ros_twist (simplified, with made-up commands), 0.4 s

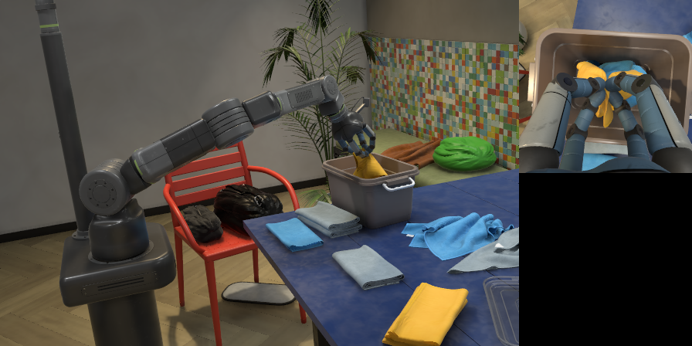R 765 150 950, 56 14 -82, -43 -80 -43, 5, tips 0 -11 143, 10 0 143, 2 10 142, -7 -2 141. Camera 44 -1432 1400, 23 93 -27, 96 -26 -10

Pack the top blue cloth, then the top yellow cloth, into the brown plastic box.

twist: {linear: {x: 0.029, y: 0.001, z: -0.168}, angular: {x: 0.14, y: 0.11, z: 0.06}}
gripper: {position: 0.000}
thumb: {thumb_x: 0.000, thumb_y: 0.000, thumb_z: 0.000}
index: {index_x: 0.000, index_y: 0.000, index_z: 0.000}
middle: {middle_x: 0.000, middle_y: 0.000, middle_z: 0.000}
ring: {ring_x: 0.000, ring_y: 0.000, ring_z: 0.000}
